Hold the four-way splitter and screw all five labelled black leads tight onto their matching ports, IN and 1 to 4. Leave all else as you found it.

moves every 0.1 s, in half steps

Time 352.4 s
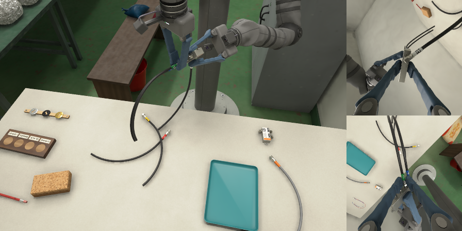C552 R500619391504600503436500576010e466580462 L508615394425487435548558434016e618658482

L487490516381482400500
L487496516374480395500
R502502501 L487500516371480393500
L488504514371480393500
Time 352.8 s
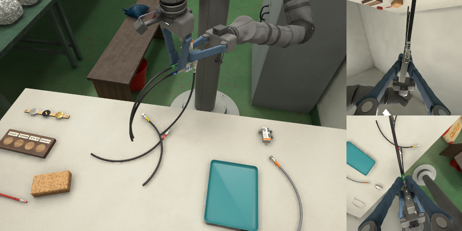C552 R500619391504600503436500576010e466580462 L505615397424487436565476428016e625650474

L489508512378480396500
L494506508409486424500
L496502503445492454500
hold
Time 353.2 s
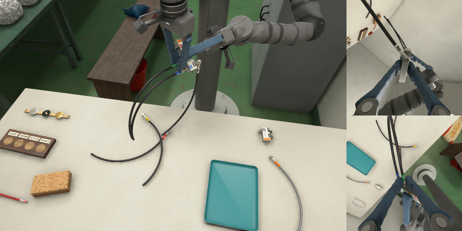C552 R501619391504600503436500577010e466580462 L504616399424487437549425456016e630643468

hold
hold
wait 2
R500500500
hold
